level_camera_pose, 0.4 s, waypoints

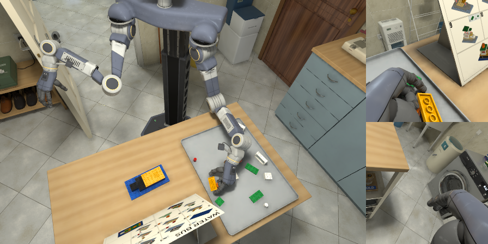R -594 804 700, 0 100 0, -36 0 -93, 96, tips 15 -12 123, 21 106 124, 4 106 125, -13 107 122, -28 104 102. L 177 961 332, -56 83 -9, -13 1 99, 51, tips 15 -1 124, 15 -92 125, 7 -43 74, -10 -40 66, -22 -39 60. Base. Camera 1845, 3 82 58, 100 -4 0
R352701425500600500464500407096t500500500i500500500m500500500r500500500l500500500 L544740333444583491487501599051t500500500i500500500m500500500r500500500l500500500 B500500500

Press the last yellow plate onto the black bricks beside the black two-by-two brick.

L544741333444583492486501599042t500493500i500507500
